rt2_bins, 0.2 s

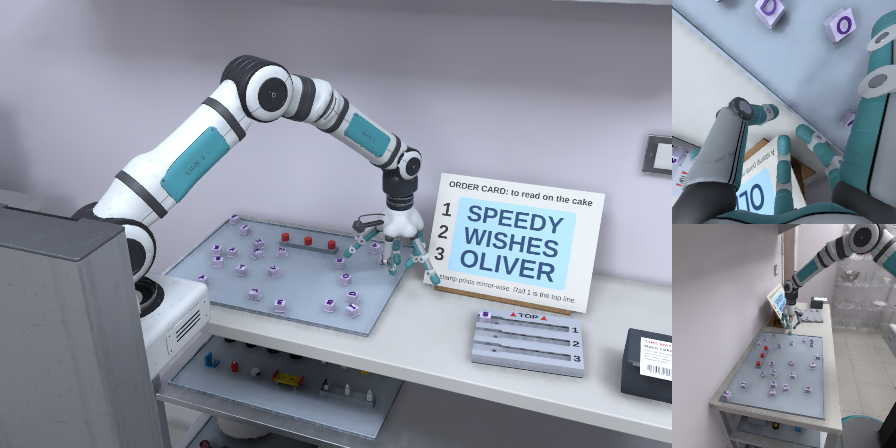R 612 -319 63, 0 0 -100, 98 -18 0, 32, tips 0 -24 147, 113 -37 129, 14 19 147, -14 20 147, -109 -35 133. Base. Camera -716 -707 860, 83 34 -45, 37 -93 -2

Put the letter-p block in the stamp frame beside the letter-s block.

0 160 160 128 127 129 122 203 128 128 128 128 128 128 128 128 128 128 128 128 129 128 129 128 128 128
